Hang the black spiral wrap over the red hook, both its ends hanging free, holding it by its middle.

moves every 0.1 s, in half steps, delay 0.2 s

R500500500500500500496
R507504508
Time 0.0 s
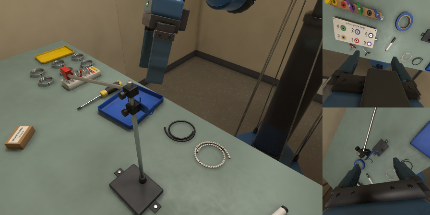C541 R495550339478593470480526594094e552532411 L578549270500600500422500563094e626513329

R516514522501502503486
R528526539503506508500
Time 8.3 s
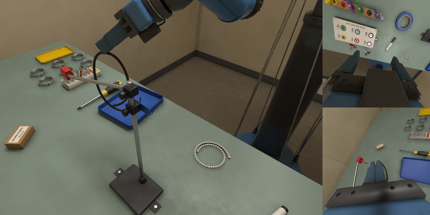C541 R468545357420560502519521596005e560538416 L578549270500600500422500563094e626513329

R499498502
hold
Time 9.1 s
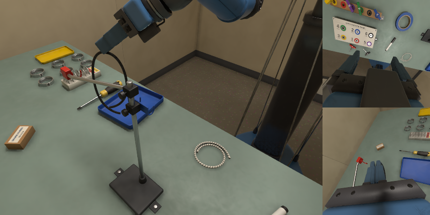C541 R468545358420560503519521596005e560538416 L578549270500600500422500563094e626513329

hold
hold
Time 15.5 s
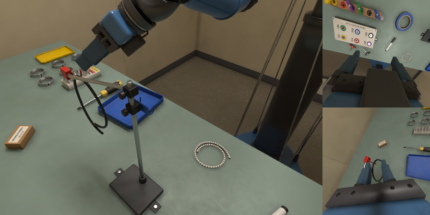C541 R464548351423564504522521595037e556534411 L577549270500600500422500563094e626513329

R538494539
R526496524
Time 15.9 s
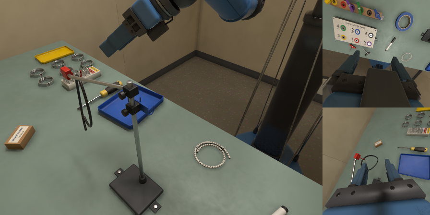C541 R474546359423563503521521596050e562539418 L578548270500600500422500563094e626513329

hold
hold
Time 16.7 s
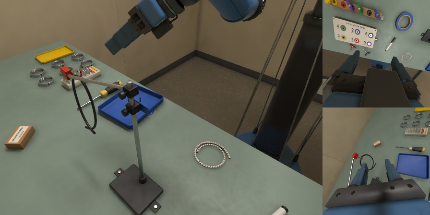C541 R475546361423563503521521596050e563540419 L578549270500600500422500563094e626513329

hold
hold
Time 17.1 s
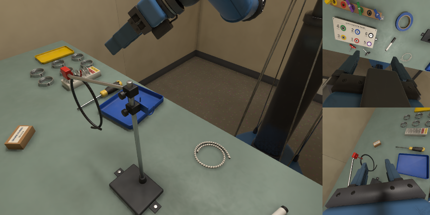C541 R475546361423563503521521596050e563540419 L578549270500600500422500563094e626513329

hold
hold
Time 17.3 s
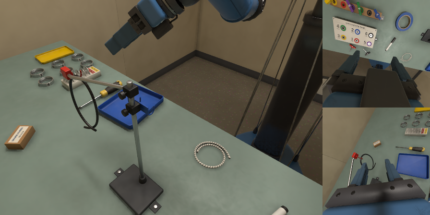C541 R475546361423563503521521596050e563540419 L578549270500600500422500563094e626513329

hold
hold
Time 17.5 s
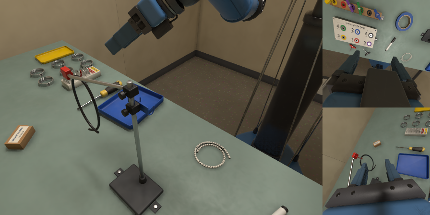C541 R475546361423563503521521596050e563540419 L578549270500600500422500563094e626513329

hold
hold
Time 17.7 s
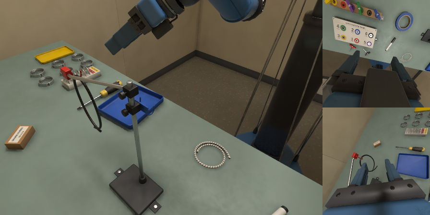C541 R475546361423563503521521596050e563540419 L578549270500600500422500563094e626513329

hold
hold
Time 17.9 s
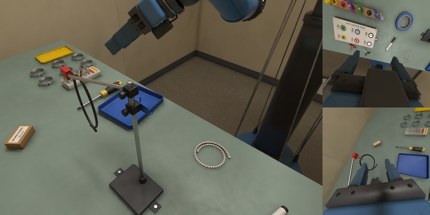C541 R475546361423563503521521596050e563540419 L578549270500600500422500563094e626513329

hold
hold
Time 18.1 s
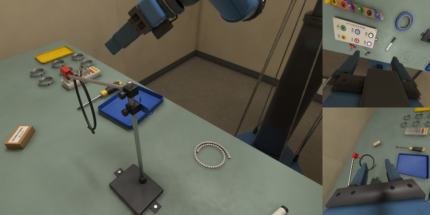C541 R475546361423563503521521596050e563540419 L578549270500600500422500563094e626513329

hold
hold
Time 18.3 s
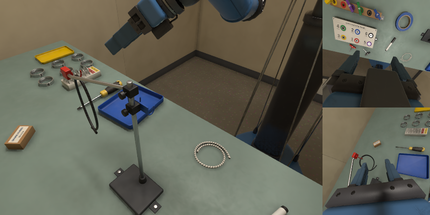C541 R475546361423563503521521596050e563540419 L578549270500600500422500563094e626513329

hold
hold
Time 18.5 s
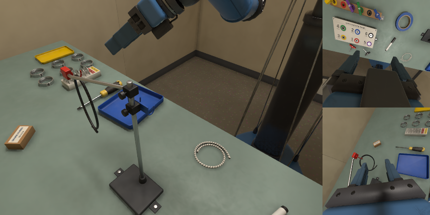C541 R475546361423563503521521596050e563540419 L578549270500600500422500563094e626513329

hold
hold
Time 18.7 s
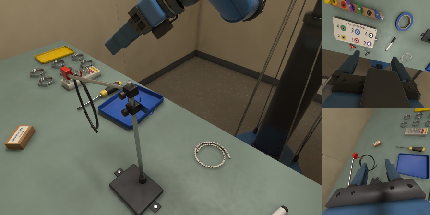C541 R475546361423563503521521596050e563540419 L578549270500600500422500563094e626513329

hold
hold
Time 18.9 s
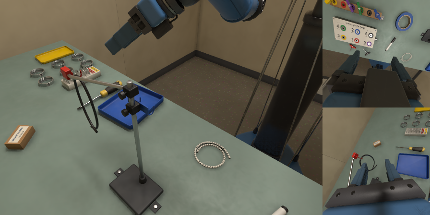C541 R475546361423563503521521596050e563540419 L578549270500600500422500563094e626513329

hold
hold
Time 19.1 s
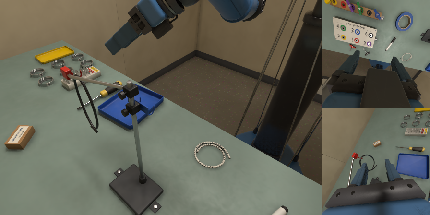C541 R475546361423563503521521596050e563540419 L578549270500600500422500563094e626513329

hold
hold
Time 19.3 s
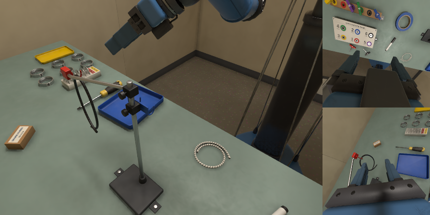C541 R475546361423563503521521596050e563540419 L578549270500600500422500563094e626513329

done
